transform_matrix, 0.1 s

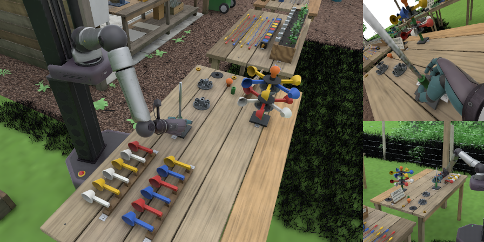R 565 -141 68, -8 86 -51, 100 6 -5, 24, tips 17 20 107, 17 73 108, 6 44 72, -10 41 63, -22 39 56. Base. Camera 749 -989 827, -15 73 -66, 97 22 2
matrix: 0.013 0.997 -0.076 0.565 0.510 0.059 0.858 -0.141 0.860 -0.050 -0.507 0.068; gripper: 0.024; thumb: 0.017 0.020 0.107; index: 0.017 0.073 0.108; middle: 0.006 0.044 0.072; ring: -0.010 0.041 0.063; little: -0.022 0.039 0.056
base: 0.000 0.000 0.000

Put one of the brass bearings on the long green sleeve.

matrix: 0.012 0.997 -0.076 0.565 0.509 0.059 0.858 -0.145 0.860 -0.049 -0.507 0.072; index: 0.017 0.074 0.108; middle: 0.006 0.044 0.073; ring: -0.010 0.041 0.065; little: -0.021 0.039 0.058
